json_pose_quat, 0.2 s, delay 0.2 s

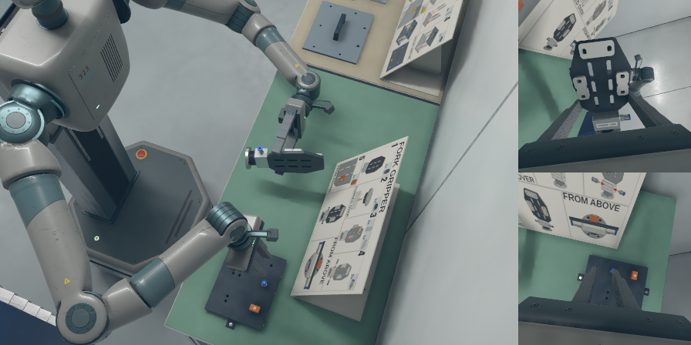R 643 -248 109, 31 3 -95, 7 -100 -1, 36. L 583 28 135, 0 -100 0, -10 0 99, 105. Base. Camera 770 -591 1415, -16 40 -90, 94 35 -1
{"right": {"position": [0.643, -0.248, 0.109], "rotation": [0.009, -0.987, -0.036, -0.159], "gripper": 0.036}, "left": {"position": [0.583, 0.028, 0.135], "rotation": [0.706, 0.706, -0.035, 0.038], "gripper": 0.105}, "base": [0.000, 0.000, 0.000]}

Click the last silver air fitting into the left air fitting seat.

{"right": {"position": [0.656, -0.276, 0.082], "rotation": [0.001, -0.988, 0.002, -0.156]}, "left": {"position": [0.583, 0.028, 0.137], "rotation": [0.708, 0.704, -0.035, 0.038], "gripper": 0.095}}
